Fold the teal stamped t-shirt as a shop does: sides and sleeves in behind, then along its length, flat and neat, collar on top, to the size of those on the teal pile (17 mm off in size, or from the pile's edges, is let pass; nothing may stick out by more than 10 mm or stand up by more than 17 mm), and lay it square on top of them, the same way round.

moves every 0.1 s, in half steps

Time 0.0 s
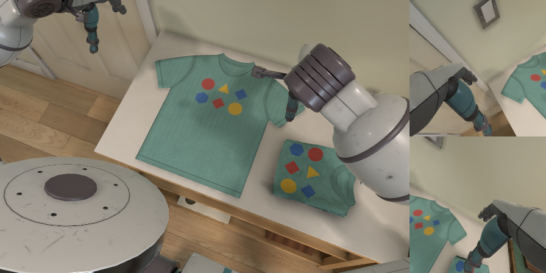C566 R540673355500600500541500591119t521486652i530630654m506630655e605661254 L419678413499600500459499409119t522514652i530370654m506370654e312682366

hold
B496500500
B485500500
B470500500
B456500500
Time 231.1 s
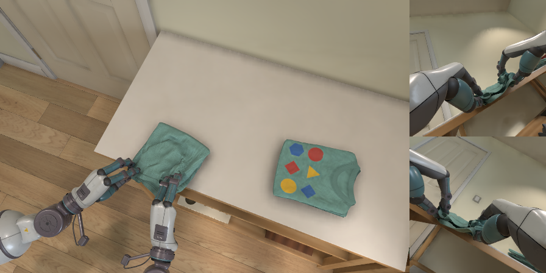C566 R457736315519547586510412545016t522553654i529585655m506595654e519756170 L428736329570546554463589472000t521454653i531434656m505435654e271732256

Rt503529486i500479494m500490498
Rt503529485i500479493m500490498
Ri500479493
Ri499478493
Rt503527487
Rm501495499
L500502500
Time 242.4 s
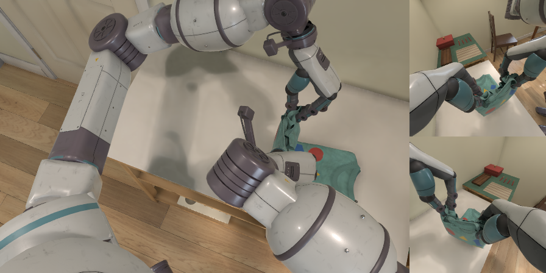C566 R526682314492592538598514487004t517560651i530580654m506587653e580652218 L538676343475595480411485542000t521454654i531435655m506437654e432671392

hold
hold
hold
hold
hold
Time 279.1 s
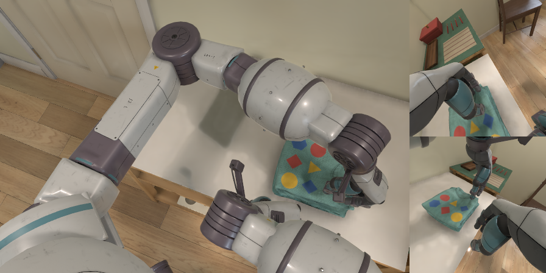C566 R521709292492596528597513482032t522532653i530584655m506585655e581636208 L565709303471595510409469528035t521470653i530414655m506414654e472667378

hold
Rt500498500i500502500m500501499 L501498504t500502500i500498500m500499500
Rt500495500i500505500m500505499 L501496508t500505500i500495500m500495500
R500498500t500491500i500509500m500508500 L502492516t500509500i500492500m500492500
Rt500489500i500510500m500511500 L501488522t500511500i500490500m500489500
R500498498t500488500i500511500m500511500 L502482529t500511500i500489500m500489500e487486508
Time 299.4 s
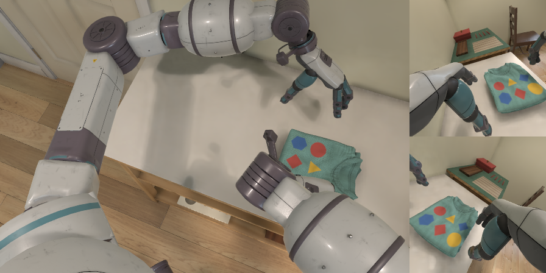C566 R542707300497599512598506480066t522516653i530600654m506604654e578627207 L555704362488596476404494527119t521513652i530372654m506370655e427674392

R524508516492500497500t500498500i500502500m500499500
R522510515492500497500
R520512515492500499500
R518514515492500499500
R516514515494500497500
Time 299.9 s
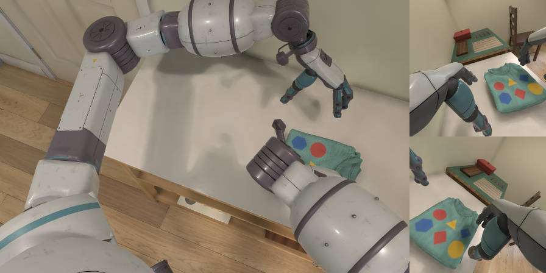C566 R548710304498600504598502479068t521514653i530602654m506602654e577628212 L555704362488596476404494527119t521513652i530372654m506370655e427674392

R510512512496500497500e491490519
R507510509496500499500e487476516
R503506507496500499500e488472512
R503504505e488478512
Re493486505
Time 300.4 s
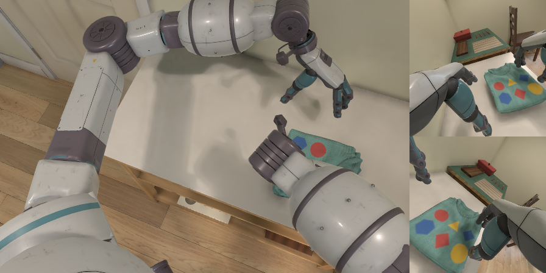C566 R550712306500600500598500479068t521514653i530602654m506602654e575624216 L555704362488596476404495527119t521513652i530372654m506370655e427674392

hold
hold
hold
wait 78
R500502500
R500506500
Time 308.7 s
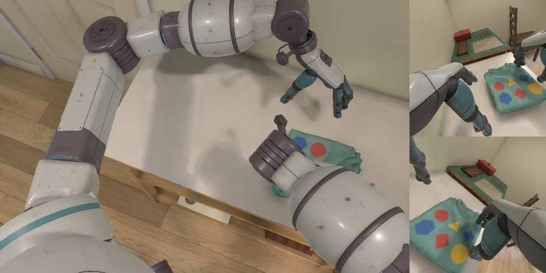C566 R550712306500600500598500479068t521514653i530602654m506602654e574623216 L555704362488596476404495527119t521513652i530372654m506370655e427674392

R500510500
R500510500
R500512500
R500512500
R500512500
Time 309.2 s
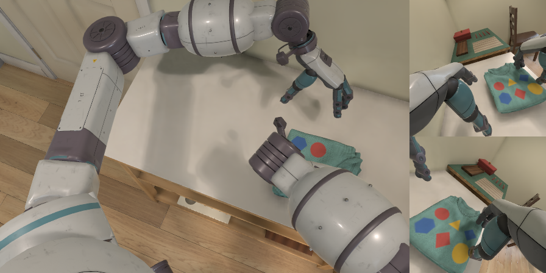C566 R550715306500600500598500479068t521514653i530602654m506602654e575625217 L555704362488596476404495527119t521513652i530372654m506370655e427674392

R500510500500500498500
R500512500
R500512500
R500512498
R500510498
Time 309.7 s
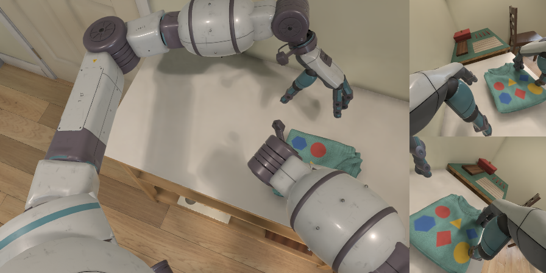C566 R550718306500600500598500479068t521514653i530602654m506602654e575627217 L555704362488596476404495527119t521513652i530372654m506370655e427674392

R500512500
R500512500
R500512500
R500512500
R500512500
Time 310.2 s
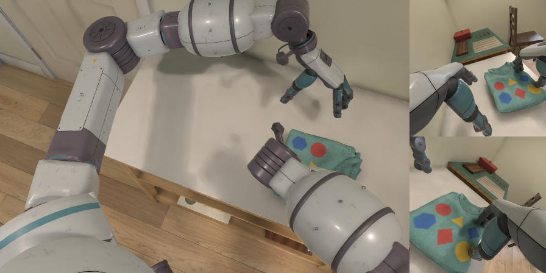C566 R550721306500600500598500479068t521514653i530602654m506602654e576629218 L555704362488596476404495527119t521513652i530372654m506370655e427674392

R500510500
R500506500
R500504500
R500504500t500499500i500500501
hold
R500500500
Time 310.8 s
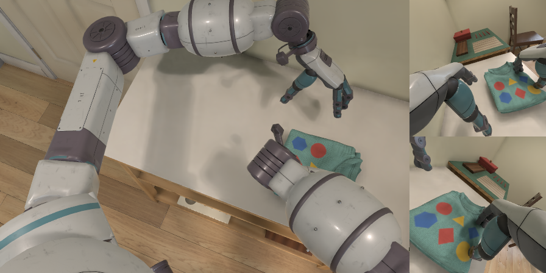C566 R550723306501600500598500479068t521514653i530602655m506602654e576630218 L555704362488596476404495527119t521513652i530372654m506370655e427674392

hold
hold
hold
Ri500501499
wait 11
Ri500500501
hold
hold
hold
hold
hold
hold
hold
Ri500500499
hold
hold
Rt500499501
hold
hold
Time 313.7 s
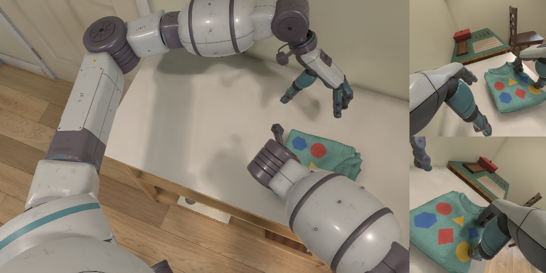C566 R550722306501600500598500479069t521513654i530602654m506602654e576630218 L555704362488596476404495527119t521513652i530372654m506370655e427674392

hold
Rt500500499i500498500m500499500
Rt500506499i500495500m500497500
Rt501512499i500491500m500495500
Ri500491500m500495499
Rt500507500m500495500
Ri500496500m500495500
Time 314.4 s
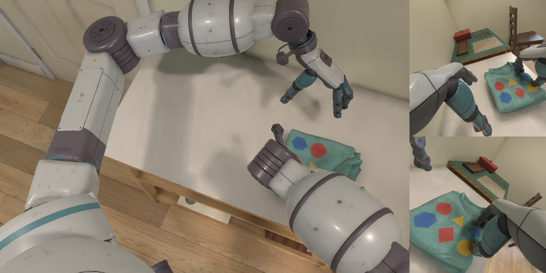C566 R550723306500600500598500479051t522524653i530593654m506597654e576630218 L555704362488596476404495527119t521513652i530372654m506370655e427674392

Ri500497500m500496500
Rm500496500
Ri500498500
hold
Rm500498500
hold
hold
hold
hold
hold
hold
Rt500499500
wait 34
R500500500
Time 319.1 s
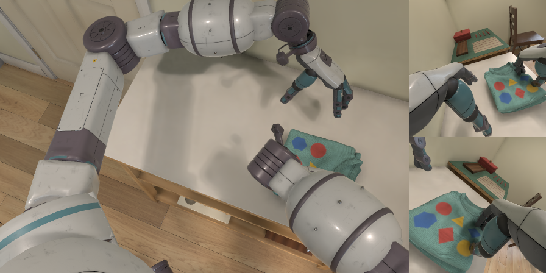C566 R550723306500600500598500479047t521523653i530591654m506591654e576630218 L555704362488596476404495527119t521513652i530372654m506370655e427674392

R500498500
R500496500i500499500
R500494500
R500490500
R500486500
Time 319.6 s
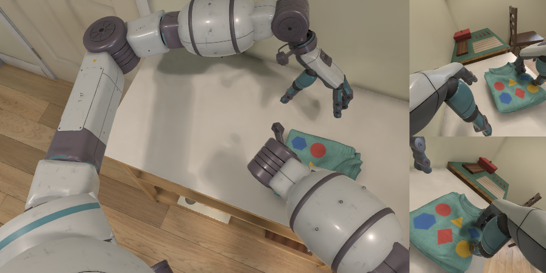C566 R550721306500600500598500479047t521523653i530590654m506591654e576629218 L555704362488596476404495527119t521513652i530372654m506370655e427674392

R500484500
R500482500
R498478500
R496474499500498502500t500498500i500505500m500504500
R494470497t500494500i500508500m500508500
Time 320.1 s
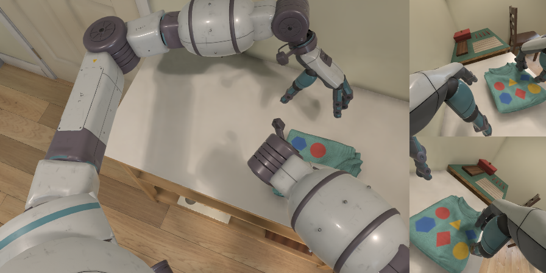C566 R549715305500600500598500480049t521522653i530592654m506592654e575626216 L555704362488596476404495527119t521513652i530372654m506370655e427674392

R493470495500500500500t500491500i500511500m500511500
R491476495502500500500t500492500i500508500e495480493
R487482494506500501500
R481484489510500503500
R478484487512500504500
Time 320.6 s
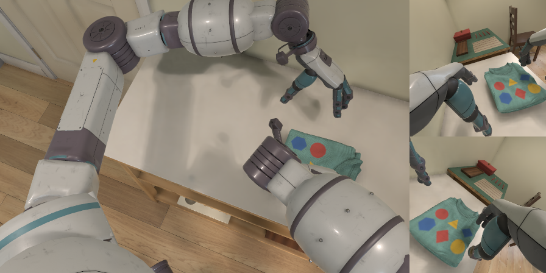C566 R545709304498600506598503480068t521514653i530602654m506602654e575623213 L555704362488596476404495527119t521513652i530372654m506370655e427674392

R474486482512500504500
R468488481512500504500
R463490480512500504500
R459492478512500504500e503494480
R455492475514500504500
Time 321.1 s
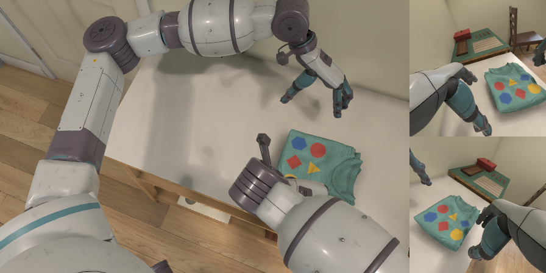C566 R536706298495598517598508481068t521514653i530602654m506602654e577622207 L555704362488596476404495527119t521513652i530372654m506370655e427674392

R452492473512500504500
R452496473510500503500
R455498477510500503500
R463498480508500503500e498496498
R470500483506500503500
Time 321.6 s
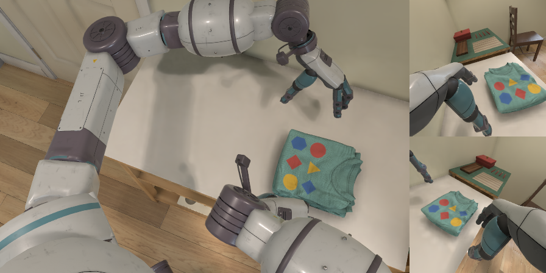C566 R524704292493596527598512482068t521514653i530602654m506602654e577622205 L555704362488596476404495527119t521513652i530372654m506370655e427674392

R477500489
R485500492502500502500
R492500497
hold
hold
R500500500
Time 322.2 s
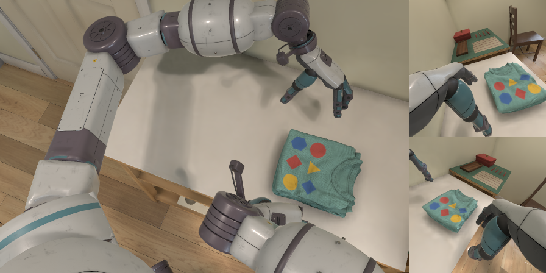C566 R521704291492596528597514482068t521514653i530602654m506602654e577622205 L555704362488596476404495527119t521513652i530372654m506370655e427674392

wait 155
Rt502501500i500502500
Rt526514501i501515499m500509502
Rt557542489i503539491m500528503
Rt566570468i506560477m500566488
Rt541586448i506556470m500571475
Rt497580445i504532479m501555471
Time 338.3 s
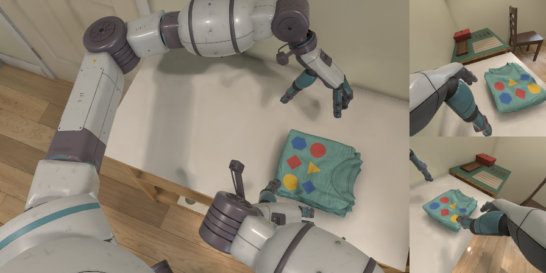C566 R521704291492596528597514482063t594578626i535660635m506663647e577622205 L555704362488596476404495527119t521513652i530372654m506370655e427674392

Rt479550465i502512489
Rt485519486i501507492m501510490
Rt490505500
Rm500502498
hold
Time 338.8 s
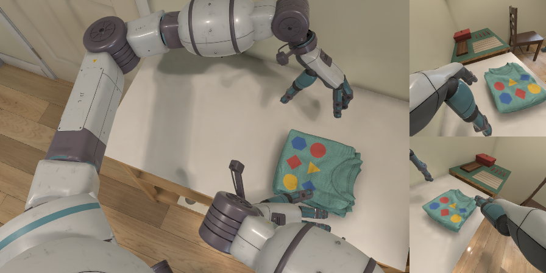C566 R521704291492596528597514482036t575627593i537677620m507690626e577622205 L555704362488596476404495527119t521513652i530372654m506370655e427674392

Rt499500500
Rt501500499
Rt500501499
Rt499501499
hold
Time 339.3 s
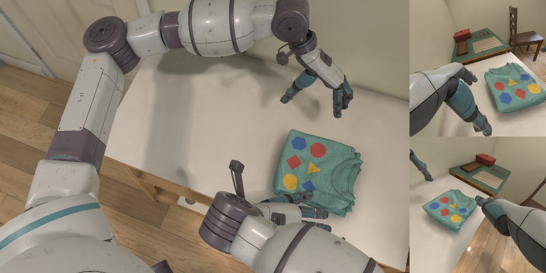C566 R521704291492596528597514482036t574627592i537677619m507690626e577622205 L555704362488596476404495527119t521513652i530372654m506370655e427674392

Rt501500500
Rt499500500
hold
Rt501500500
Rt498501500i500499501
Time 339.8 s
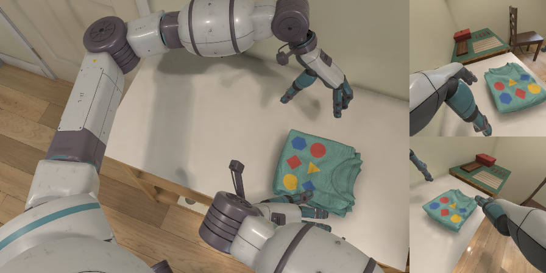C566 R521704291492596528597514482036t575627592i537677619m507690626e577622205 L555704362488596476404495527119t521513652i530372654m506370655e427674392

Ri500501500
hold
Rt499501500
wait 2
Rt501500500
Rt501500500
hold
Rt501500500
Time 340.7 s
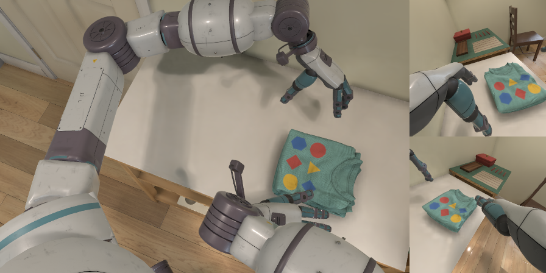C566 R521704291492596528597514482036t574627592i537678619m507690626e577622205 L555704362488596476404495527119t521513652i530372654m506370655e427674392

Rt499500500
hold
Rt499500500
Rt498501500
Rt498501500
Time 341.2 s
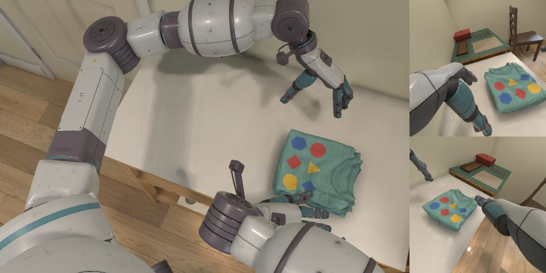C566 R521704291492596528597514482036t574627592i537678619m507690626e577622205 L555704362488596476404495527119t521513652i530372654m506370655e427674392

hold
hold
Rt499500500
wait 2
R502502500500500498500
R504504503499502496500
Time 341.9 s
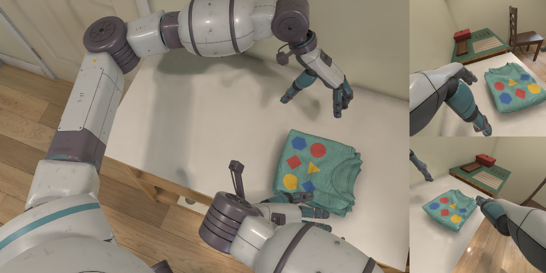C566 R521705291493596528597513482036t572628592i537678619m507690626e577622205 L555704362488596476404494527119t521513652i530372654m506370655e427674392

R505508507497502495500
R509512509493502493500
R512518512492502489500
R516522517490504486500
R518524517490504484500
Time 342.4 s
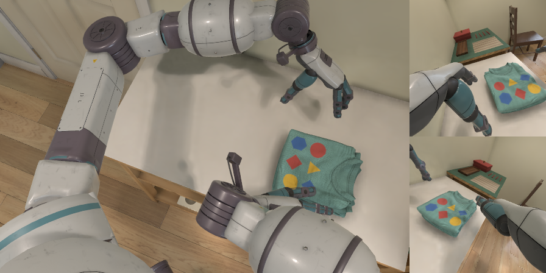C566 R525709294502598521598502478036t572628592i537678619m507690626e575622213 L555704362488596476404494527119t521513652i530372654m506370655e427674392

R520526517489504482500
R519526519489504482500e477496559
R519528519489504482500e477496557
R519528519489506482500e477500557
R519528519488506484500
